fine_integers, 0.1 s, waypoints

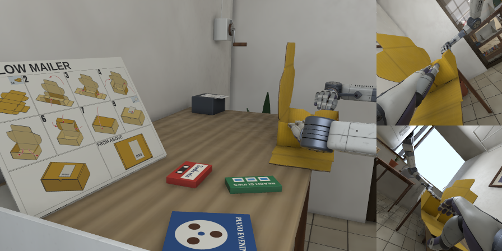R 507 -259 820, 8 70 -71, 7 70 71, 72, tips 15 3 125, 21 89 126, 4 90 126, -12 90 122, -27 92 108. L 536 148 782, 12 -53 -84, -17 82 -54, 30, tips 55 -104 74, 26 -145 95, 4 -153 102, -17 -144 98, -40 -123 85. Base. Camera 483 1092 1079, 40 -89 -24, -91 -41 0
50662,-25887,82027,1519,28594,11807,7189,1456,251,12465,2100,8921,12565,384,8960,12551,-1249,9036,12201,-2731,9162,10835,53571,14752,78170,-3046,29326,-8614,3035,5543,-10397,7406,2601,-14532,9491,442,-15332,10186,-1727,-14391,9837,-3969,-12267,8523,0,0,0

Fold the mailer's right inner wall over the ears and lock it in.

51333,-23106,89639,404,29030,11842,7034,1556,351,12465,2098,8940,12564,385,9032,12551,-1250,9022,12200,-2724,9176,10859,53484,14941,77147,-3083,29662,-8228,2721,5552,-10392,7408,2854,-14097,10001,436,-15337,10181,-1974,-13708,10614,-3965,-12269,8520,48,7,2
